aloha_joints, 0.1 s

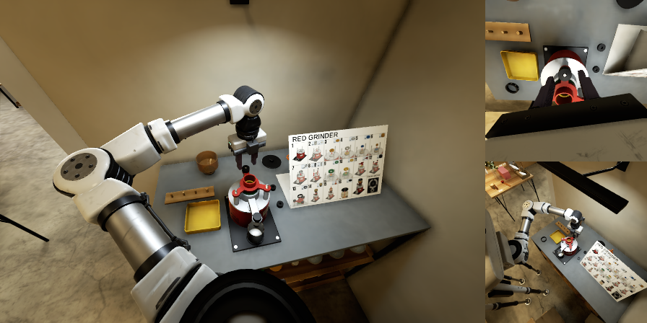R joints -60 101 78 113 76 96 95, 681 19 216, 0 0 -100, 51 -86 0, 45. Torso joints 637. Base. Head 4 44. Camera 252 5 633, 72 5 -69, 6 -100 0
[-1.051, 1.755, 1.368, 1.968, 1.326, 1.683, 1.658, 0.41, 0.637, 0.000, 0.000, 0.000, 0.065, 0.761]

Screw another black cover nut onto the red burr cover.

[-1.037, 1.785, 1.369, 1.954, 1.309, 1.675, 1.484, 0.41, 0.637, 0.000, 0.000, 0.000, 0.064, 0.762]
